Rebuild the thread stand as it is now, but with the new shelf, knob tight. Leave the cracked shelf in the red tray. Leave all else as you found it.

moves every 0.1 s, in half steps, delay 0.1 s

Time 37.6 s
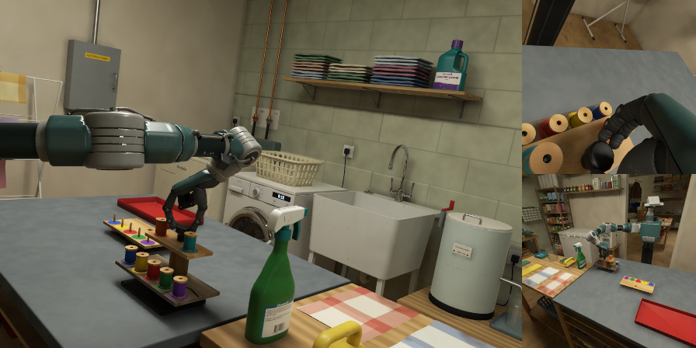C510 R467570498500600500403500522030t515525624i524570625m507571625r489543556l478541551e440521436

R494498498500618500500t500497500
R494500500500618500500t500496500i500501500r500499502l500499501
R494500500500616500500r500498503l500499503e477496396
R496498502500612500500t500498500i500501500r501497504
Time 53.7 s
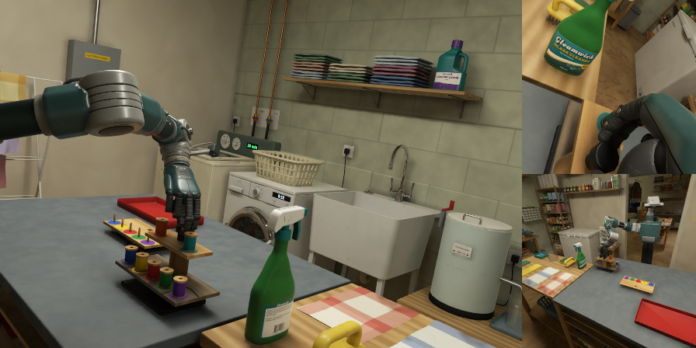C510 R467571498500600500553500415029t515525624i524569625m506569626r490540566l479539559e436505440

R496500500500384500500t501511498i499496499m500494498e501502402
R498500500500384500500t500510498i500496499r500500497l501500497
R496500502502384500500t500511498i500495499m500494499r500500497l501501498
R498500500502384500500i500494499l501501498
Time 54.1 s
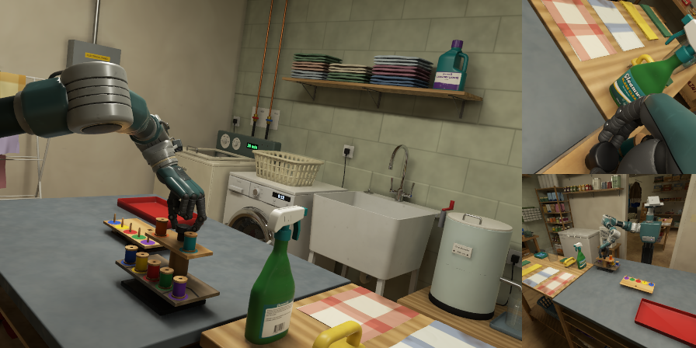C510 R467571498499600499598501478027t516527624i523568625m506568625r490540563l479539556e436505421

R498498500502384500500t499511497r500500497l500500498
R498500500502390500500i499495499l500500498
R498500500502398500500t499512497i499496499r500501497l500500498
R498500502502406498500
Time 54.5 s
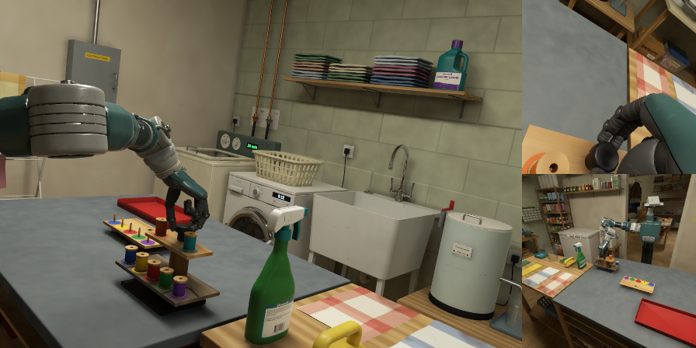C510 R467571497499600499584501554026t516527624i524567625m506568625r490540560l479540554e434514401

R498500502502410500500r500501498l500501498
R498500500502412500500
R500500502502412500500
R500500502500412500500t499512497r500501499l500501499e514530524
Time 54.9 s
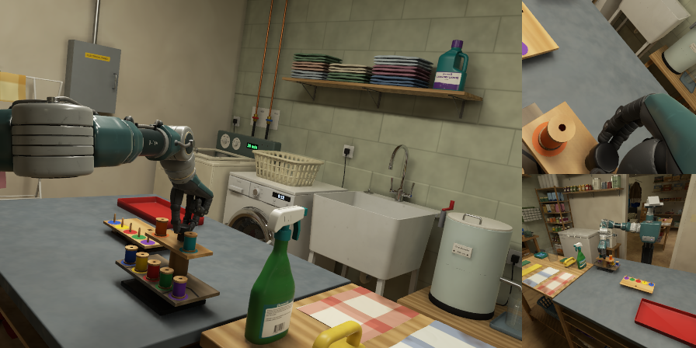C510 R467571497499600499535501594026t516526624i523567625m506567625r490541557l478541552e433519396

R498500500500406500500
R498500500500398500500
R498498502500390500500r499501499
R498500502500386500500e523502602
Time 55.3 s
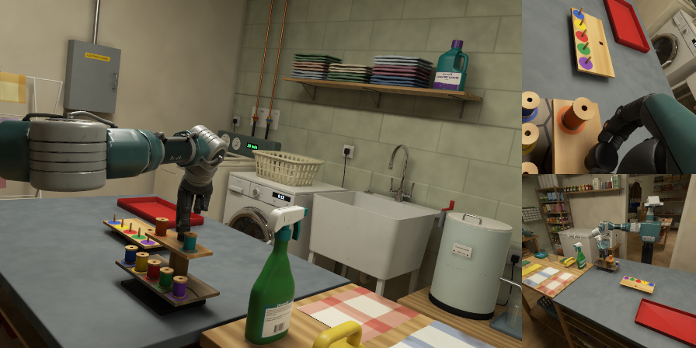C510 R467571497500600500481500598026t517526624i523567625m506567625r490542556l478542551e437524404

R498498502500384500500
R498498502500382500500t496512497
R498498502498388500500e505500626
R496498502498408500500
